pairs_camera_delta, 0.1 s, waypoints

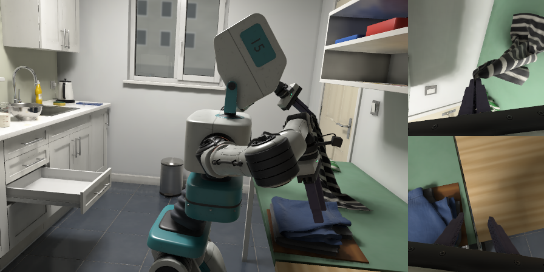R 327 215 919, 27 95 16, -43 27 -86, 61. L 517 -103 1587, 77 59 25, -56 81 -18, 3. Base. Camera 1353, 7 -98 -20

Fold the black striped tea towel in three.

R: position x=-1 y=-1 z=+0 rotation rx=+0.1 ry=-0.1 rz=+0.3 | L: position x=-1 y=-1 z=+0 rotation rx=-0.6 ry=-0.1 rz=+0.0 grip=-3 | base forward=-20 left=+0 turn_left=+0.0
